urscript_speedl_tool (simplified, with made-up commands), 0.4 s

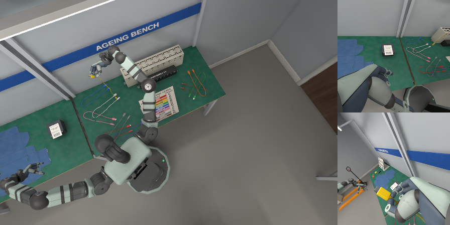R -429 1098 563, -22 31 -92, -87 37 33, 0, tips 14 29 91, 16 43 92, 5 38 53, -8 37 47. L -802 1378 40, 80 59 9, 49 -55 -67, 60, tips 12 11 103, 13 -88 104, 5 -37 62, -8 -34 55. Base. Camera 2523, 2 95 30, 100 -2 0

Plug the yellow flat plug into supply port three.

right: speedl(in_tool([0.000, 0.000, 0.000, 0.00, 0.00, 0.00]), a=5)
right: rq_move(255)
right: set_thumb([0.000, 0.000, 0.000])
right: set_index([0.000, 0.000, 0.000])
right: set_middle([0.000, 0.000, 0.000])
right: set_ring([0.000, 0.000, 0.000])
left: speedl(in_tool([0.000, 0.000, 0.000, 0.00, 0.00, 0.00]), a=5)
left: rq_move(65)
left: set_thumb([0.000, 0.000, 0.000])
left: set_index([0.000, 0.000, 0.000])
left: set_middle([0.000, 0.000, 0.000])
left: set_ring([0.000, 0.000, 0.000])
set_base([0.000, 0.000, 0.000])
